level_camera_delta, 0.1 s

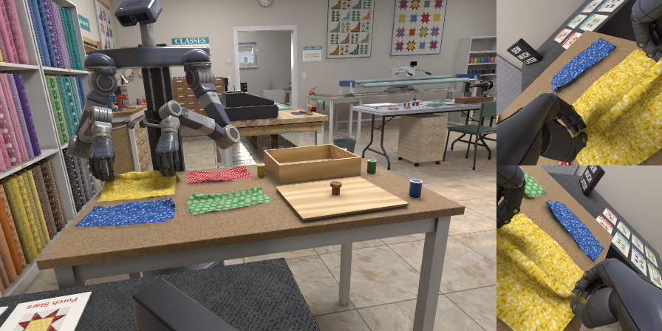R -505 306 993, 0 100 0, 30 0 -96, 0, tips 16 41 122, 21 56 124, 4 57 125, -13 54 122, -28 56 110. L -317 306 1025, 0 100 1, -2 -1 100, 0, tips 16 -43 121, 20 -57 124, 4 -57 124, -13 -54 122, -28 -56 109. Base. Camera 360, -1 28 96, 100 5 0

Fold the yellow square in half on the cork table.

R501493496500500500499t500503499i500497499m500499499r500500500l500500500 L500492495t500499500i500502499m500500500r500500500l500500500 B500500500
